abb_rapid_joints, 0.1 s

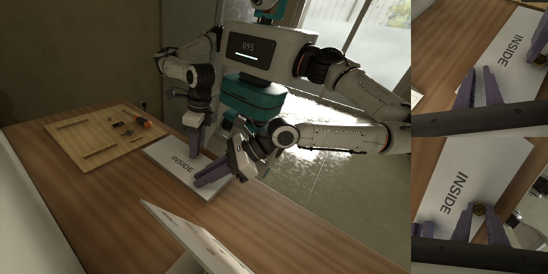R joints 75 -1 -77 79 -106 100 139, 430 70 35, -2 0 -100, -88 -47 2, 24. L joints 62 67 -79 119 -116 38 14, 501 172 34, 51 -48 -71, -69 -72 0, 16. Torso joints 303. Base. Camera 773 419 438, -61 -55 -57, -72 68 11
T_ROB_R: MoveAbsJ [74.8,-1.2,-77.4,78.8,-106.4,99.6,138.8], vmax, fine, tool0;
T_ROB_R: g_MoveTo 24.4;
T_ROB_L: MoveAbsJ [61.6,67.0,-78.9,119.1,-116.4,38.5,13.8], vmax, fine, tool0;
T_ROB_L: g_MoveTo 16.3;
Set_torso [303.2];
Set_base [0.0,0.0,0.0];

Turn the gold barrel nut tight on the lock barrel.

T_ROB_R: MoveAbsJ [73.9,-2.0,-76.0,78.0,-107.7,100.9,160.0], vmax, fine, tool0;
T_ROB_R: g_MoveTo 37.5;
T_ROB_L: MoveAbsJ [61.3,66.6,-79.3,118.6,-117.0,39.0,14.1], vmax, fine, tool0;
T_ROB_L: g_MoveTo 16.2;
